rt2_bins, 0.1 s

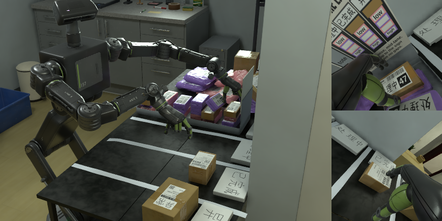R 548 55 183, 8 2 -100, 99 15 8, 96, tips 15 -10 123, 23 103 125, 7 104 125, -10 40 66, -21 39 60. L 566 571 134, 8 2 -100, -99 -15 -8, 80, tips 19 -2 125, 24 -96 125, 6 -97 125, -10 -40 66, -21 -39 60. Base. Camera 1386 -1243 1073, -51 73 -45, 83 56 -2

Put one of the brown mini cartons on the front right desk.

0 128 128 128 128 128 128 0 128 128 128 128 128 128 128 128 128 128 128 128 128 128 128 128 128 128 128 128 128 22 127 129 128 128 128 128 128 128 128 128 128 128 128 128 128 128 128 128
